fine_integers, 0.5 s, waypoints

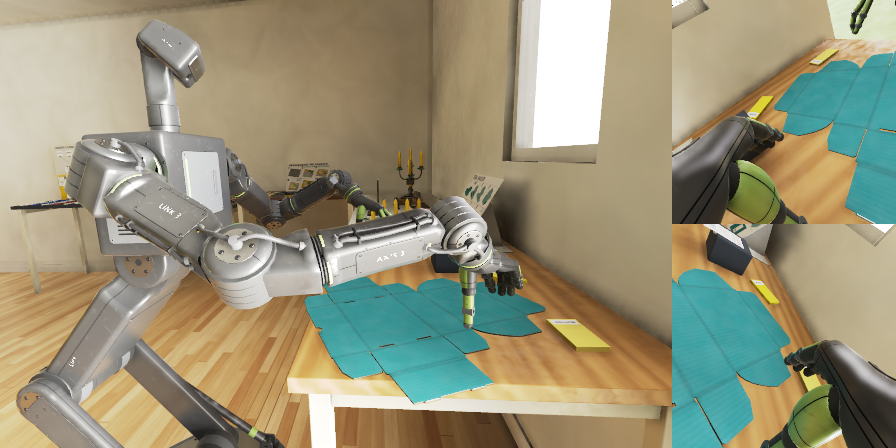R 672 -140 92, 13 16 -98, 62 76 21, 96, tips 15 -12 123, 21 106 124, 4 106 125, -13 107 122, -28 104 102. L 477 304 125, 7 -27 -96, -94 29 -16, 96, tips 15 12 123, 21 -106 124, 4 -106 125, -13 -107 122, -28 -104 102. Base. Camera 482 -754 360, -11 98 -18, 99 11 -4
67178,-13984,9200,10212,28830,3024,9600,1501,-1213,12304,2109,10572,12421,397,10638,12530,-1253,10677,12160,-2816,10442,10219,47689,30421,12482,17627,-24461,4041,9600,1502,1200,12308,2112,-10566,12424,395,-10619,12530,-1256,-10690,12154,-2815,-10438,10222,0,0,0

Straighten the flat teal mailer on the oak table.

67184,-14018,9196,10209,28827,3032,9600,1492,-1200,12307,2112,10562,12425,393,10631,12533,-1256,10666,12164,-2816,10434,10224,51865,21397,10835,16738,-26714,2954,9600,1500,1195,12310,2112,-10562,12425,395,-10616,12531,-1257,-10692,12153,-2816,-10436,10223,-2,8,2
